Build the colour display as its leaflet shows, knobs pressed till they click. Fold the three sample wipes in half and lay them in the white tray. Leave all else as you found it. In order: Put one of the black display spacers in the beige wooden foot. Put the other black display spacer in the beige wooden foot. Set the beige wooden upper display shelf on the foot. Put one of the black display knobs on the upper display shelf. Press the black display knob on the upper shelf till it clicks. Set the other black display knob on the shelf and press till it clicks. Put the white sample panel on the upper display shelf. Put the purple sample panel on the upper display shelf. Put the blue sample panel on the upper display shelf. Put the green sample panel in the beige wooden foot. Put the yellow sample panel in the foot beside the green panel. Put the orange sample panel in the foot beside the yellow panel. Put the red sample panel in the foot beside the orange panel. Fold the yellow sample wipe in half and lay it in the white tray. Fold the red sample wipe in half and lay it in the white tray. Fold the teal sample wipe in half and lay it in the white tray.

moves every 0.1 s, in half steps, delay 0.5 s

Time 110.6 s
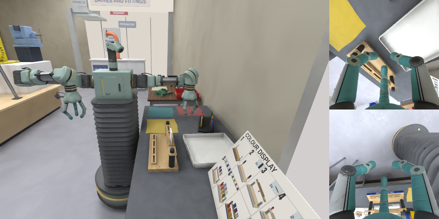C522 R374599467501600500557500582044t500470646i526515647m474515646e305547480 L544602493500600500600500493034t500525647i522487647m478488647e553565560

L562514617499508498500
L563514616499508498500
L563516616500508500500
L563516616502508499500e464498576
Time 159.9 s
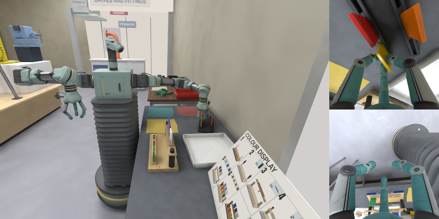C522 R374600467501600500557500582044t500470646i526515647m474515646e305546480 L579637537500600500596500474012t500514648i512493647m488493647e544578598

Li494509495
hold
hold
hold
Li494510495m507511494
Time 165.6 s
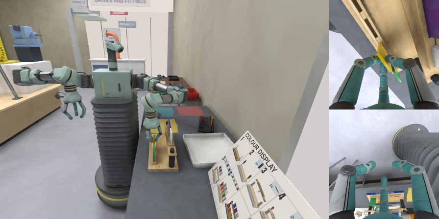C522 R374600467501600500557500582044t500470646i526515647m474515646e305546480 L487629449506600502600494504005t500513647i508494644m493494645e530575501

L499504498
L499506498
L499506498501500502500
L500508500
L498508501
L499508503
L499508503
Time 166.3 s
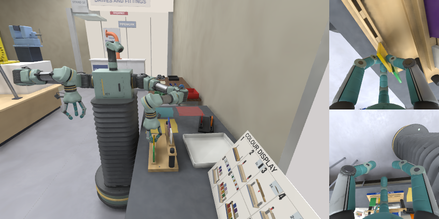C522 R374600467501600500557500582044t500470646i526515647m474515646e305546480 L487630449506600502600494505005t500513647i508494644m493494645e530576501

L499508503
L499510503t500487494i491507494m511508493
L498508501
L498508501
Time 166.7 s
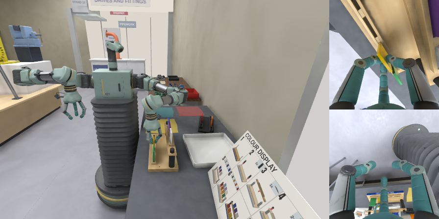C522 R374600466501600500557500582044t500470646i526515647m474515646e305546480 L487632448505600502600495504005t500513647i508494644m493494645e530577501

L498506501
L499506503
Lt500487493m508509494
L499496503
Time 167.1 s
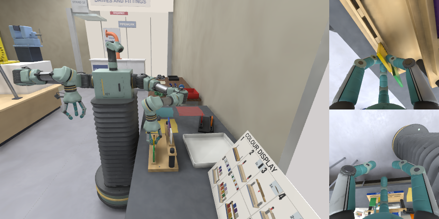C522 R374600467501600500557500582044t500470646i526515647m474515646e305546480 L487634449505600502600495504005t500513647i507494644m493494645e530578501

hold
hold
hold
hold
hold
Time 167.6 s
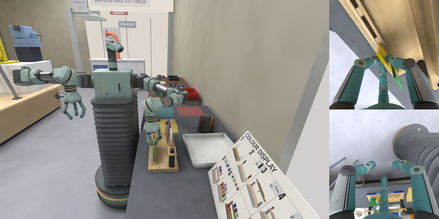C522 R374599467501600500557500582044t500470646i526515647m474515646e305546480 L487635448505600502600494504004t500512647i507494644m494494644e529579501

Lt500489495i493507495m507508495
Lt500496498i497503498m503503498
Lt500501500i501500500m499500500
Lt500502500i502499500m498499500
Lt500502500i503498500m497498500
Lt500503499i504498500m496498500
Lt500509499i509496501m491496501
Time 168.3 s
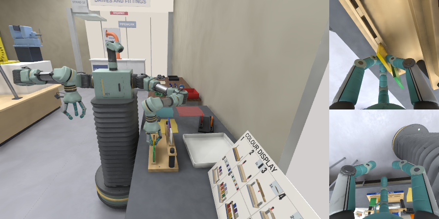C522 R374600467501600500557500582044t500470646i526515647m474515646e305546480 L487635448505600502600494504005t500512647i507494644m494494645e529579501

Lt500507499m491497501
L499498503t500504500i507498502m492498502
hold
hold
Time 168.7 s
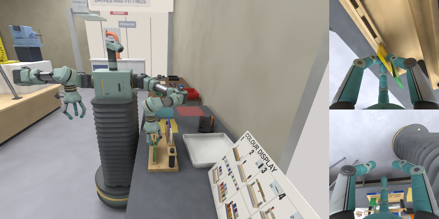C522 R374600467501600500557500582044t500470646i526515647m474515646e305546480 L487635448505600502600495504009t500515647i509492644m492492645e529579501

hold
L499478503t500502500i503499500m497499500
L499454503499500498500
L498418501
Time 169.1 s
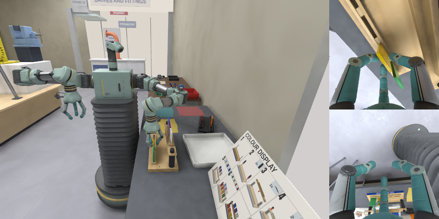C522 R374600466501600500557500582044t500470646i526515647m474515646e305546480 L487635448505600502600495504027t500523646i518489646m482489646e529579501

L499392503
L496374502
L497368503
L501368508
L513374514
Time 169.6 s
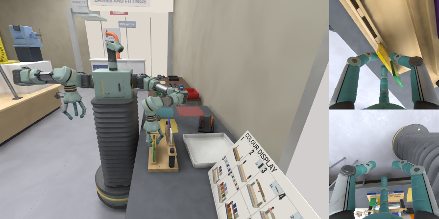C522 R374600466501600500557500582044t500470646i526515647m474515646e305546480 L487631448506600502600494505033t500524647i521488646m479488647e530576501

L538402536501502502500
L565436556499506503500
L586468575499508503500
L599486583499508503500
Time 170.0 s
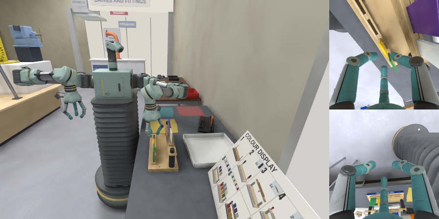C522 R374600467501600500557500582044t500470646i526515647m474515646e305546480 L487615448506600502600494505034t500525647i522488646m478488647e529567500

L601494584499508503500
L601496584499508503500
L600496585499508503500
L600498586501508502500
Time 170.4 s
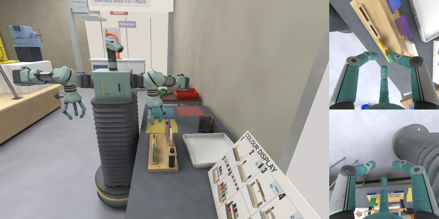C522 R374600466501600500557500582044t500470646i526515647m474515646e305546480 L492598452506600502600494503034t500525647i522488646m478488647e532556504

L600498586501508502500
L600498586501508502500
L598500585499508503500
L600502585499508503500
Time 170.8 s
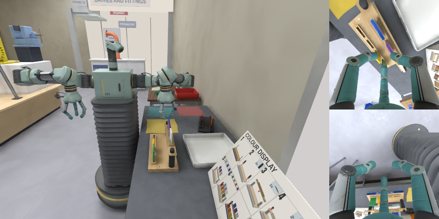C522 R374599467501600500557500582044t500470646i526515647m474515646e305546480 L508597465504600500600496499034t500525647i522488646m478488647e543557521

L600504585499506503500
L600508585501506502500
L598512585501508502500
L598516585500508500500
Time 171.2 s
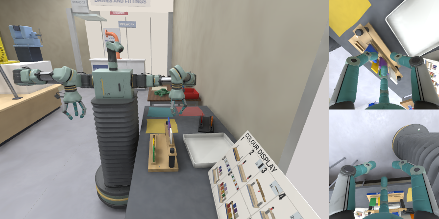C522 R374599467501600500557500582044t500470646i526515647m474515646e305546480 L526597480502600500600498494034t500525647i522488646m478488647e551560544

L598522585500508500500
L599524583501508497500
Re502498499 L599528583501508497500e492502574
L599528583501508497500e490492570
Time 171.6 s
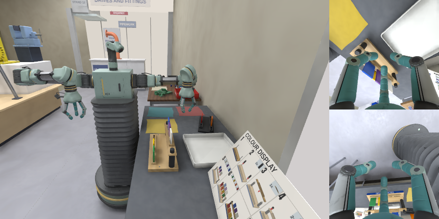C522 R374599467501600500557500582044t500470646i526515647m474515646e305546480 L540598491500600499600500491034t500525647i522488646m478488647e552563557

Re502498499 L597528584500508500500e488488565
L597526584499508498500
L597528584499508498500
L598526581499508498500
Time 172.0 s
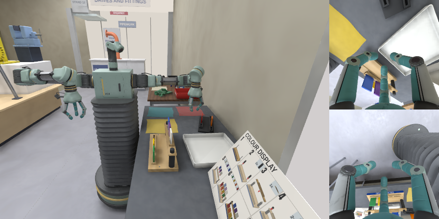C522 R374599467501600500557500582044t500470646i526515647m474515646e305546480 L556601504499600499599500486034t500525647i522488646m478488647e552567571

L598528581499508498500
L596530582501508497500
L593538581501508497500e498506510
L587548575502508499500e501512502
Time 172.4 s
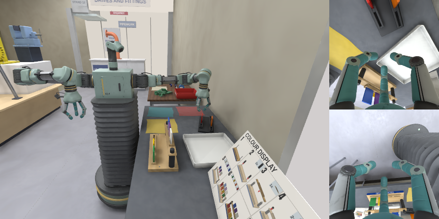C522 R374600467501600500557500582044t500470646i526515647m474515646e305546480 L574607519500600500598500481034t500525647i522488647m478488647e550566584

Re501502497 L565562556500506500500e501522497
L541572537
L517568519
L506556508
